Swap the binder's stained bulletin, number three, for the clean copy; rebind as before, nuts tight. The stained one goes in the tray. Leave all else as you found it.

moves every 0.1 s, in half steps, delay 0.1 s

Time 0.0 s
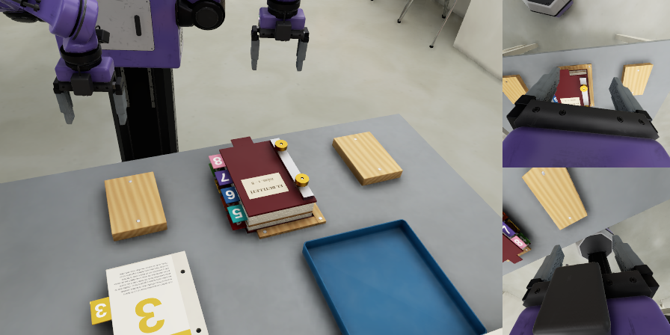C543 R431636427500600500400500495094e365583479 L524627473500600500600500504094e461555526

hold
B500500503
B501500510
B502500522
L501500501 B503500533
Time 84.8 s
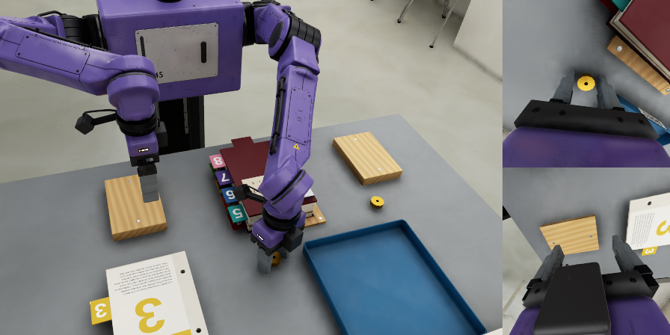C543 R459650398500600500532500405094e380589425 L523680375500600500574500568043e530603456

hold
L500476500
L501452504
L503428523500504500500e520444522
L508422547500510500500
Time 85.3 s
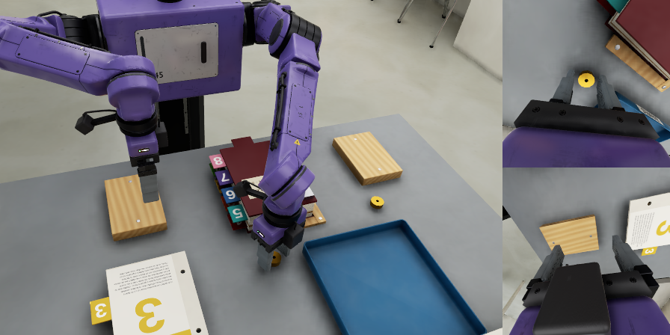C543 R459650398500600500532500405094e380589425 L523677375500600500574500568043e530602456

L516426579500518500500
L520434609500524500497
L522442630501528501500
L523446641501530501500
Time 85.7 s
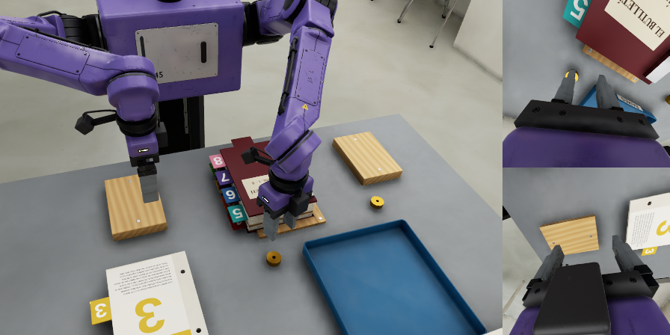C543 R459650398500600500532500405094e380589425 L526666387500600499580500561040e537587464

L524448645501532501500e563410619
L524448645503532500500e562424623
L524450642503532500500e559440626
L521456637503530500500e553454623
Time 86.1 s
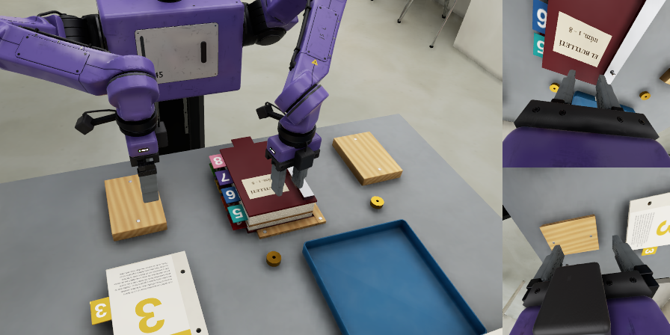C543 R459650398500600500532500405094e380589425 L530657408500600499588501547040e546571482

L518476620503526500500
L515498597503522500500
L511520563
L506532534
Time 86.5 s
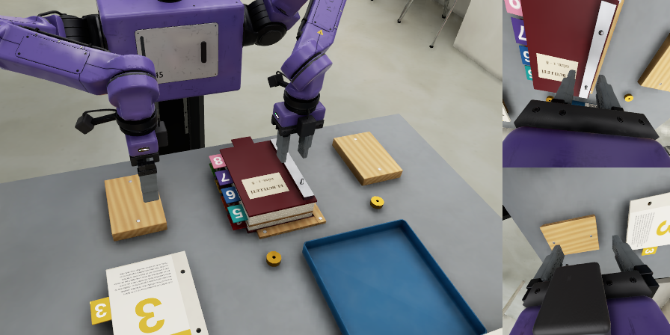C543 R459650399500600500532500405094e380589425 L533654426500600499594500534040e554565499

L503528514
L500518506
L500508503
hold
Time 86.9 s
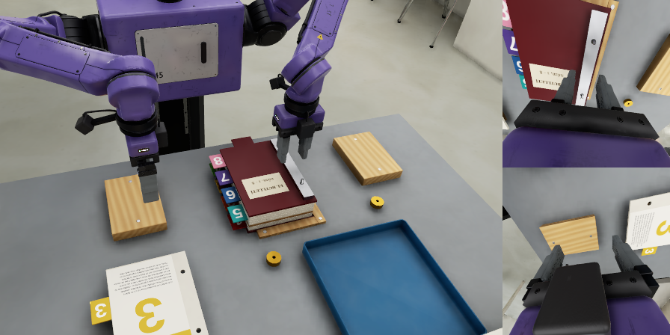C543 R459650398500600500532500405094e380589425 L533658429500600500595500532040e556566501

hold
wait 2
L501512499
L501524499
L503536500
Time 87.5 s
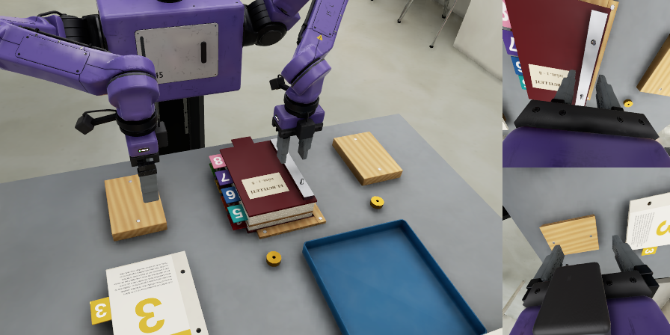C543 R459650399500600500532500405094e380589425 L533658429500600500595500533040e556566501

L503538500
L501534499
L501526499e508510489
L500518500
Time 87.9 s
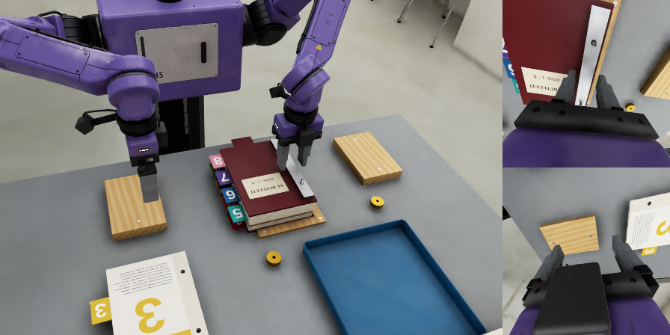C543 R459650398500600500532500405094e380589425 L534664429500600500595500533040e556567498

hold
hold
hold
hold
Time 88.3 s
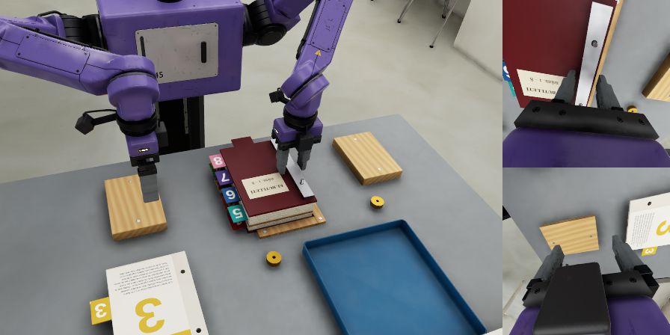C543 R459650399500600500532500405094e380589425 L534666429500600500595500532040e557568497

L500500500500502500460
hold
hold
hold
L500490500
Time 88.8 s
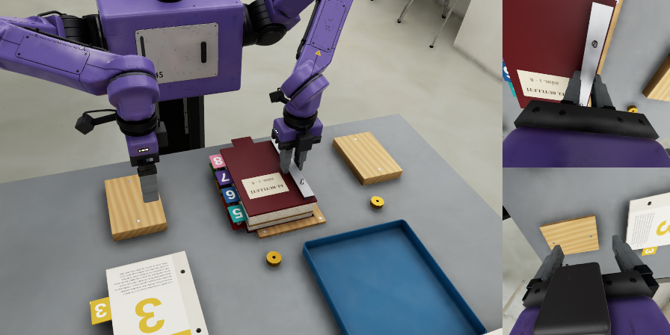C543 R459650399500600500532500405094e380589425 L534666429500600500595500532023e557568497

L500470500
L500456500
L500450500
L500458500
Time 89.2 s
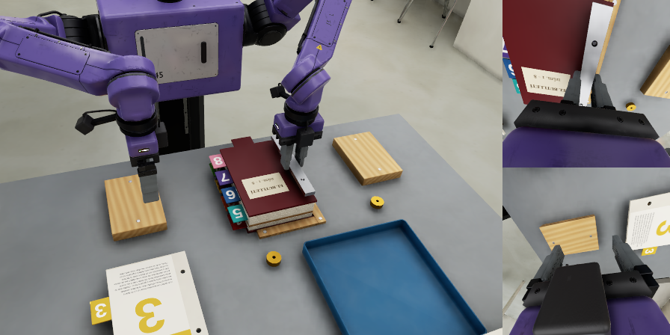C543 R459650398500600500532500405094e380589425 L534662429500600500595500532023e557567498

hold
hold
hold
hold
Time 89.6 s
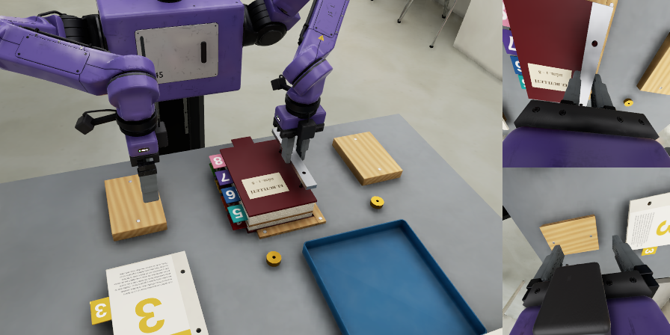C543 R459650398500600500532500405094e380589425 L534658429500600500595500532023e556566500

L499498501
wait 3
L510486504
L523476508
L546488516
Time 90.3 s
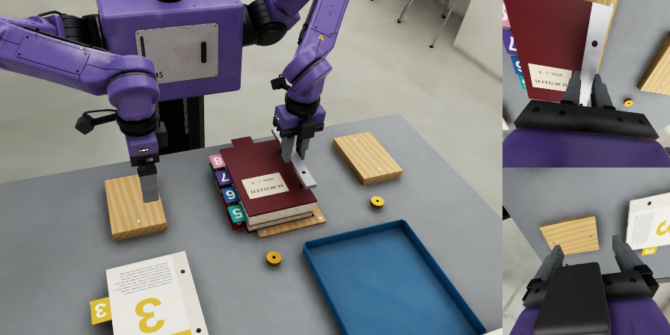C543 R459650398500600500532500405094e380589425 L534657429500600500595500532023e556566501

L567512526e540516536
L590540534
L601558539
L597578538500498500500
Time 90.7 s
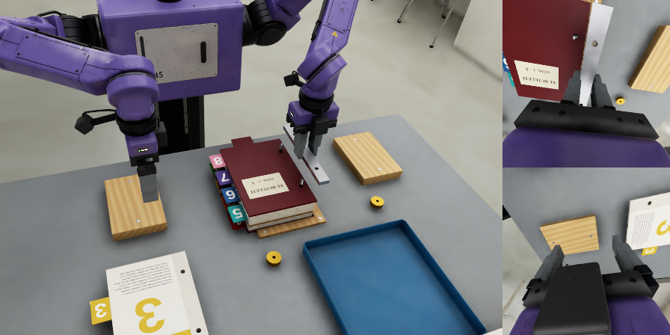C543 R459650399500600500532500405094e380589425 L543658432500600500595500532023e561568506

L581590534e550540512
L557592524
L533586515
L517568508
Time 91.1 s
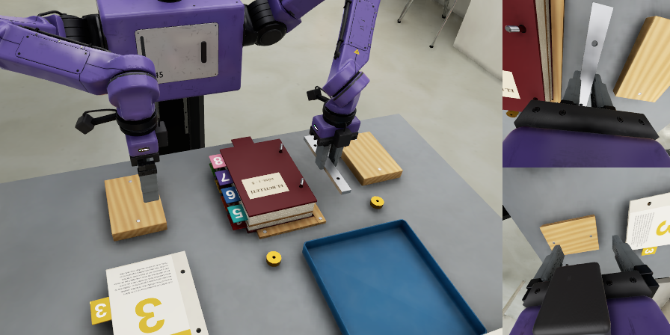C543 R459650399500600500532500405094e380589425 L557670437500600500595500532023e569573508

L506548503
L501528501
L500514500500500500517
hold
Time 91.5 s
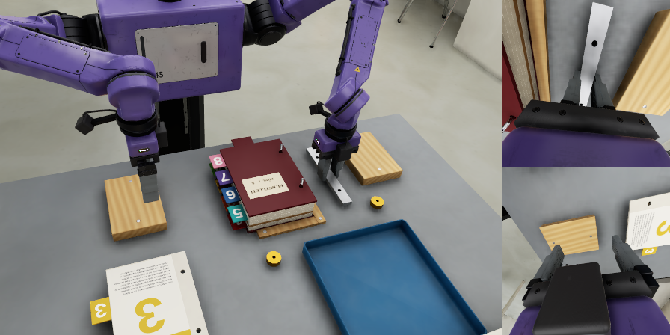C543 R459650398500600500532500405094e380589425 L559680437500600500595500532023e571576505

hold
hold
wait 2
L499474501
L494446503500500500503e495484528
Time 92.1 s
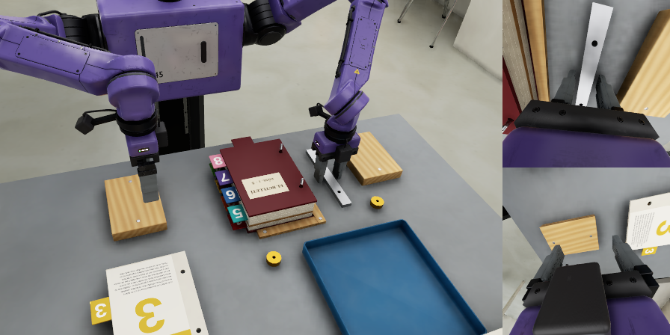C543 R459650399500600500532500405094e380589425 L559680437500600500595500532040e571577504

L476414508e485470544
L451396514500500500504e473460549
L418402521e461452543
L390418528500500500505e451450533
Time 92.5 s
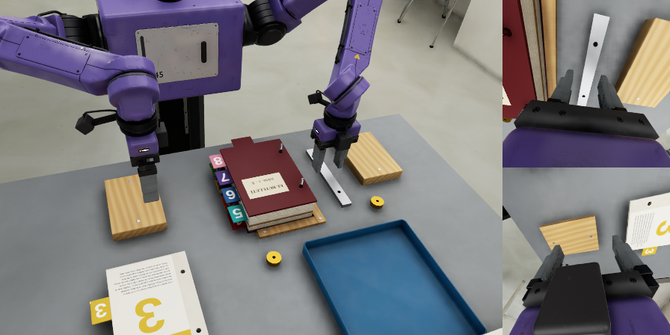C543 R459650399500600500532500405094e380589425 L556670438500600500595500533047e569573510

L371434534e447450524
L362444537500500500505e454462516
L358450538e475478509
L358454538501500501505e493496499
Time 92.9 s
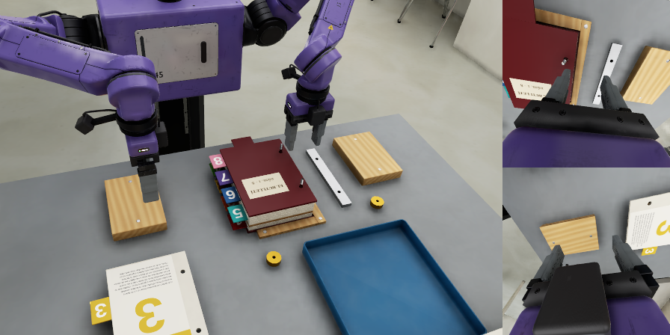C543 R459650398500600500532500405094e380589425 L538658443500600499595500533057e561565514

L361460538e504506484
L368472536501500501500e508512469
L390506530e513520449
L416538524e509522439
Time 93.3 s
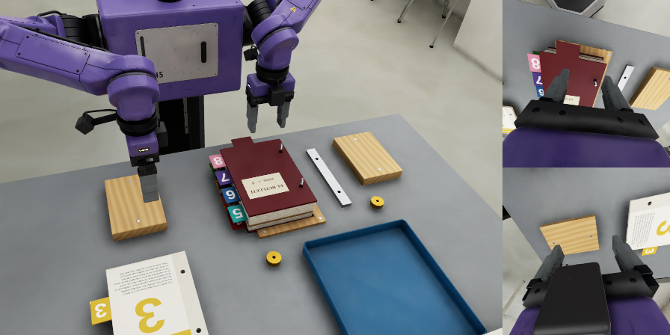C543 R459650399500600500532500405094e380589425 L517652449500600500595500533062e560565513

L447556515e506520445
L470556508500500503503
L487538502
L494520500
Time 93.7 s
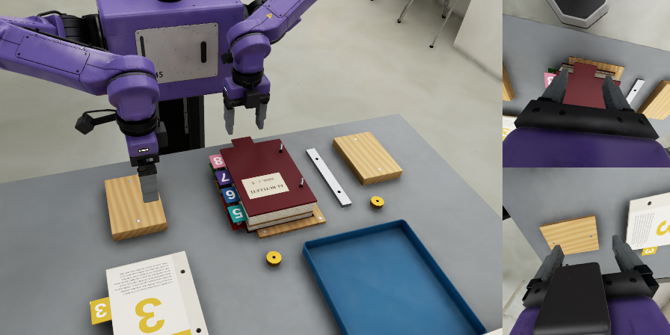C543 R459650398500600500532500405094e380589425 L506658452500600500594500533065e561567505

L499508501
hold
hold
hold
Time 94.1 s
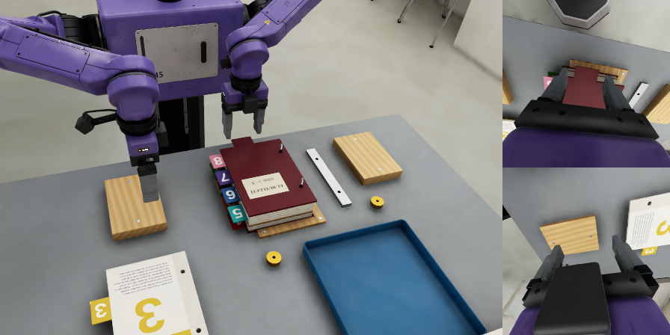C543 R459650399500600500532500405094e380589425 L506660452500600500595500533065e561568503

hold
L500514500
L501526499
L501536499
L503538500
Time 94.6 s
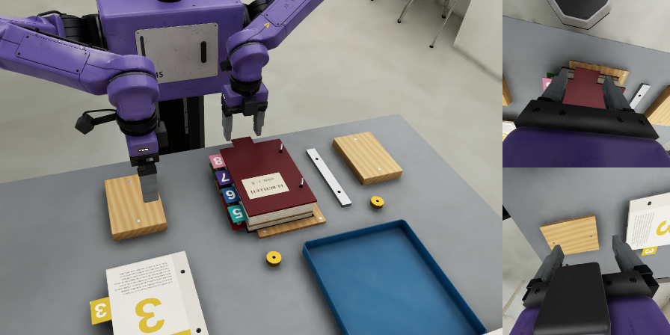C543 R459650399500600500532500405094e380589425 L506663452500600500595500533065e561568503

L501534501
L500526500
L500516500499502499500
hold
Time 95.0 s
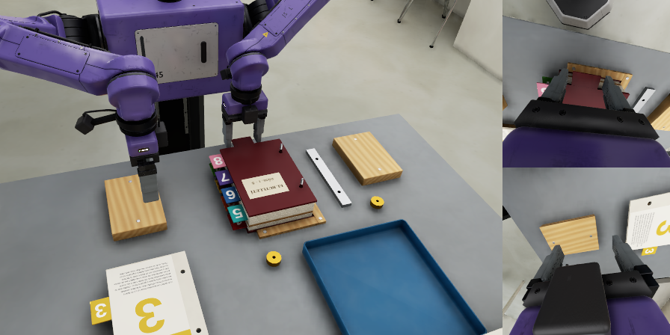C543 R459650399500600500532500405094e380589425 L506668452500600500595500533065e560569500

hold
L500502500500500500500
hold
L500500500500500500460
L500500500500500500460
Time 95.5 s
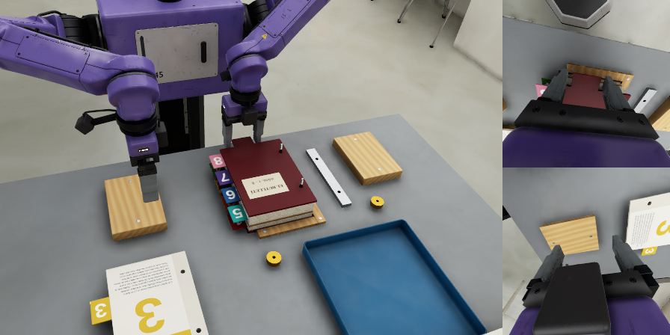C543 R459650399500600500532500405094e380589425 L506669452500600500595500532065e559569499

L500500500500500500460
L500500500500500500490
L500492500500500500490e506504503
L500480500500500500490e507502510
L500466500
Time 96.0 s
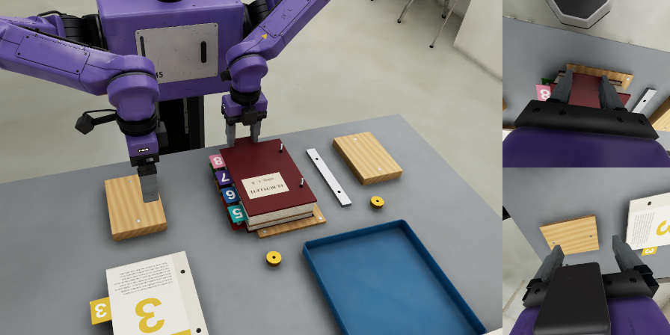C543 R459650398500600500532500405094e380589425 L506668452500600500595500532049e559569499

L500456500
L500454500
L500458500
L500470500
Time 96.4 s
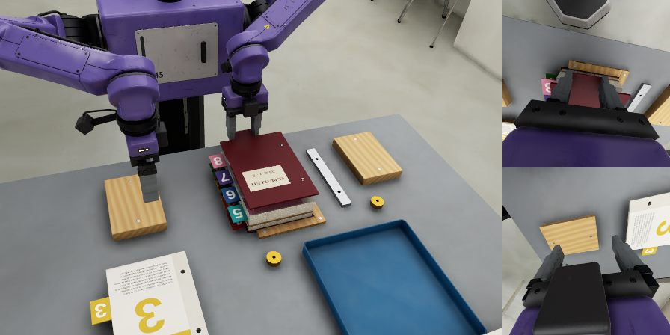C543 R459650399500600500532500405094e380589425 L506662452500600500595500532049e561568502

hold
hold
hold
hold
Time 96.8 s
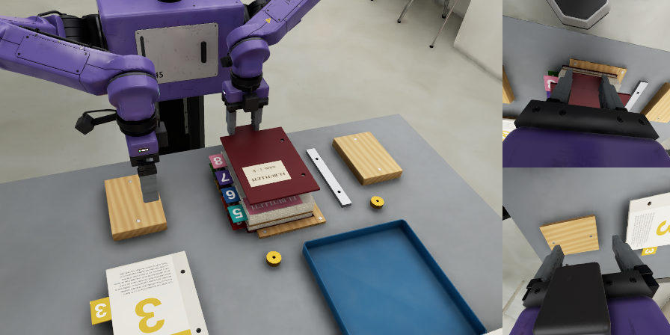C543 R459650398500600500532500405094e380589425 L506659452500600500595500532049e561568504

hold
L509482503499496499500
L520468505499490499500e518502531
L548470510499478499500e543522547
R501500504500500500496 L577486518499466499500e570548557
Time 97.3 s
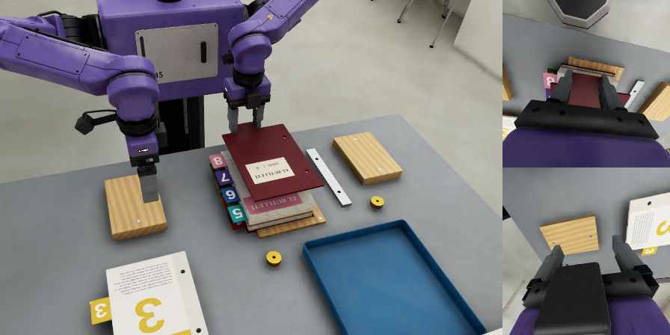C543 R459650398500600500532500405094e380589425 L508657452500600500594500535049e561567506

R513502515 L604504525500454500500e592576569
R529504533500500500493 L622514529500446500500e603604580
R551506557 L631520531500440500500e601628586
R567508578500500500492 L635522533500438497500e592646592
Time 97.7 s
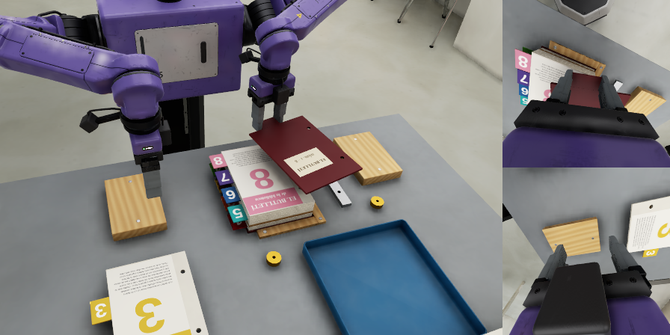C543 R462650401500600500532500405083e381588425 L523656456499600500583501556049e574577516

R578510592 L636524534500438497500e575660595
R583512599500498500493 L635528533500440497500e556666592
R585512602 L622544529501446499500e536654584
R585514602500500500493 L604562525501454499500
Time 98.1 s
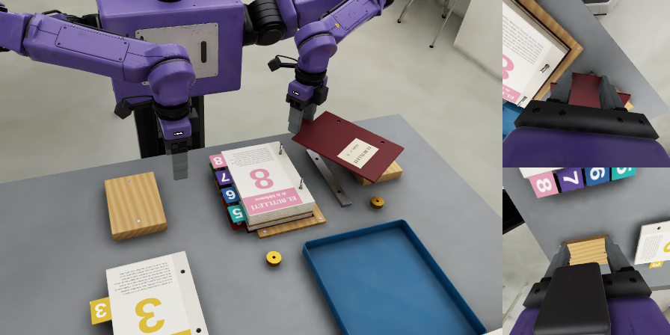C543 R474652414500600500532500405068e390585424 L544660460499600499560501580049e588601530

R581512597 L571574518501468499500
R574514591501500499497 L543576510500480497500
R559522574 L519564507
R546534556e559506502 L509546503
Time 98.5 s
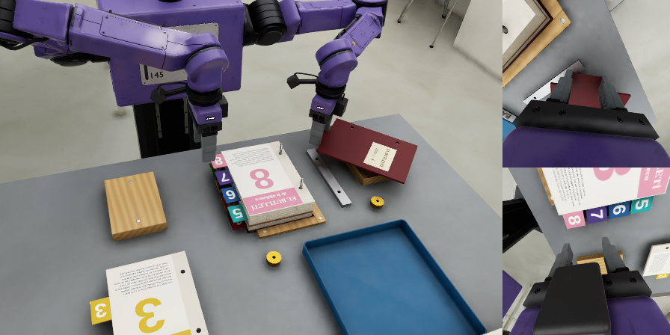C543 R487654429500600500532500405058e403581426 L555671463499600500545501589049e590618539

R529540536e541514495 L501526501
R515540520 L500512500501500499515
R506528508500500500500
R500516503
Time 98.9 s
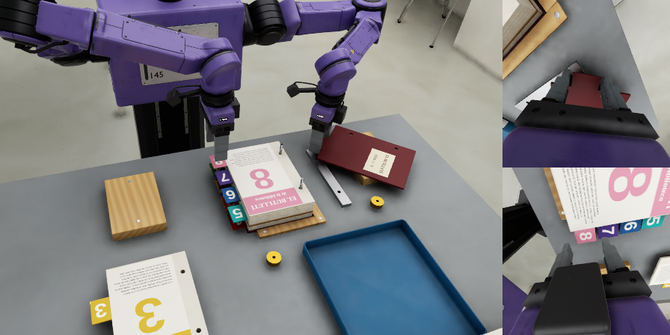C543 R491660435500600500533500405058e411582426 L556675463500600500545500589064e590621540

hold
hold
hold
L500500500
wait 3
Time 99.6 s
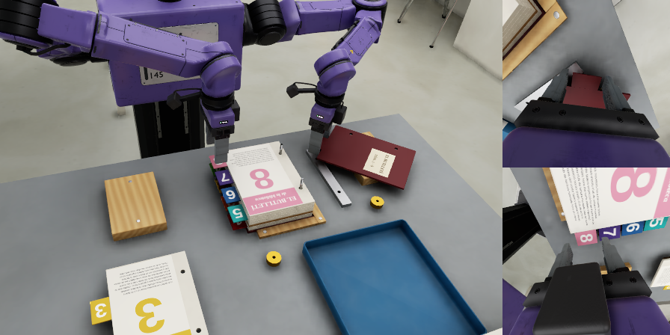C543 R491661435500600500533500405058e412582425 L556675463500600500545500589064e590620539

R500512500 L500480500
R503526500 L504460499
R501536501 L520444488
R501538501 L539442477
R500532500 L566450461
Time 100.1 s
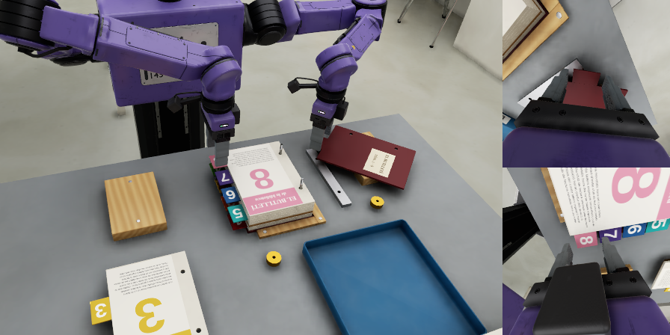C543 R492664435500600500533500405058e412583425 L557671462500600500545500589064e590619539

R500526500 L587460447500498500500
R500518500 L599466440
R500510500500500500460 L603472439
R500504500500500500460 L595482444
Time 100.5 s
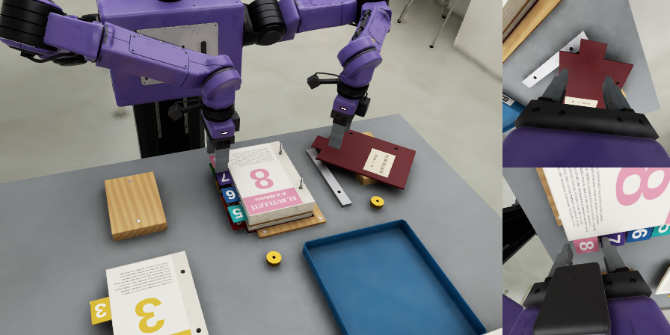C543 R492668435500600500533500405058e414585424 L568664455500600500544500590064e590613536

R500500500500500500460 L583494452
R500500500500500500490 L557510466
R500500500500500500490 L535522478
R500500500500500500490 L518520490
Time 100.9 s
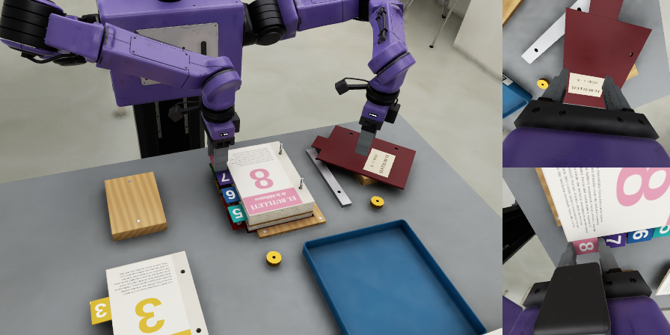C543 R492669435500600500533500405043e414585424 L581662447500600501544500590064e589607531

R500498500 L507514496
R500486500e496500499
R500470500e490494502 L500502500
R500454500
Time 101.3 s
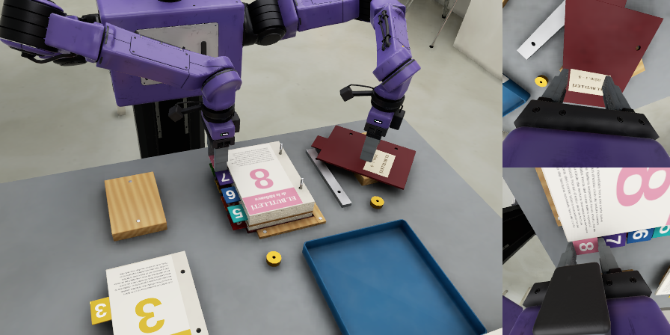C543 R492669435499600500533500405043e414585424 L583665446500600500544500590064e589607530

R500446500
R500448500
R500456500
R500472500
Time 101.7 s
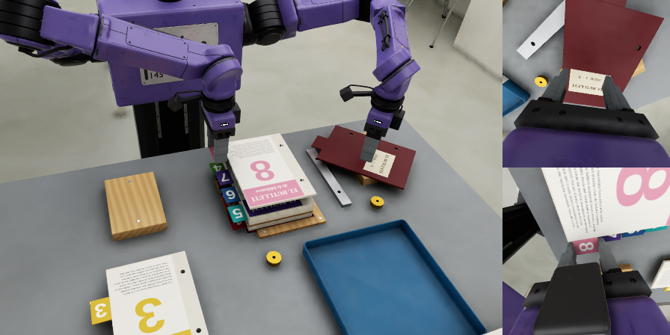C543 R492661435499600500533500405043e412582425 L583665446500600500544500590064e589607530

hold
hold
hold
hold
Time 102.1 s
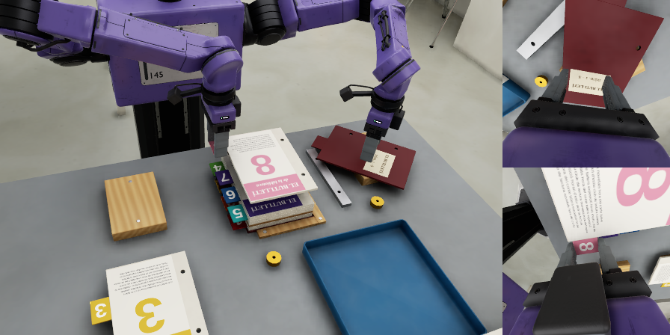C543 R492658435499600500533500405043e412581426 L583665446500600500544500590064e589607530

R483498495500500497500
R460498489
R426502479e422508489
R395508471e394512489
R375512466e373520494
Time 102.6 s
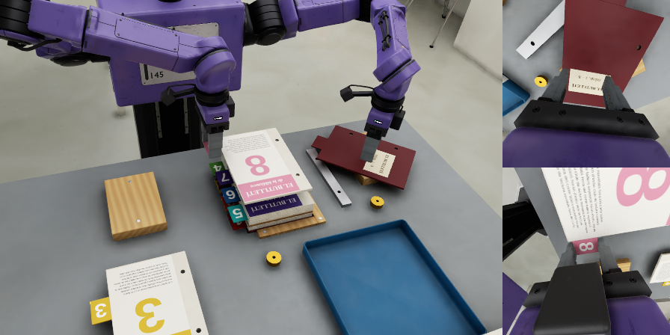C543 R487658434500600500533500406043e406581426 L583665446500600500544500590064e589607530

R364514463e361524503
R358516463e356532514
R356516462e355540524
R356516462e351552534
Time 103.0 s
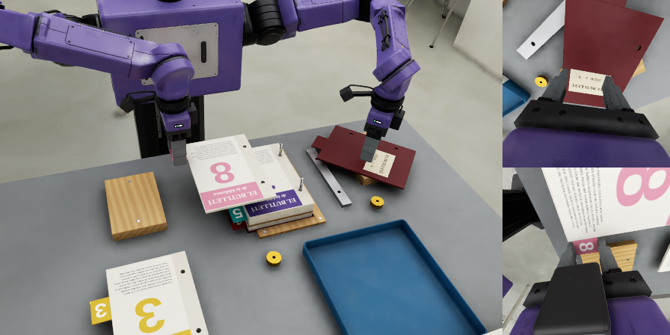C543 R467660428501600500532500405043e385584425 L583665446500600500544500590064e589607530

R358516463e355562544
R358516463e358572555
R359516465e365582565
R369518466e382588567
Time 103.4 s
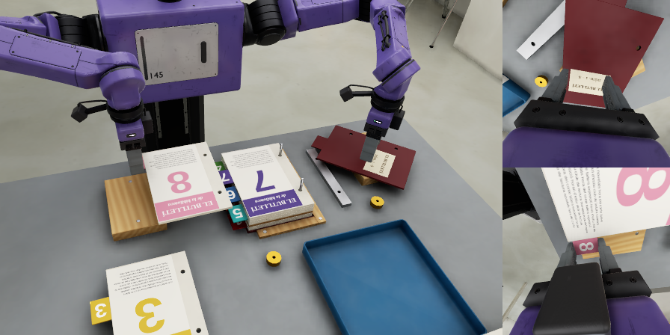C543 R445663422501600500532500405043e363593432 L583665446500600500544500590064e589607530

R383524471e404588566
R413540478e433578549
R442552486
R467552491
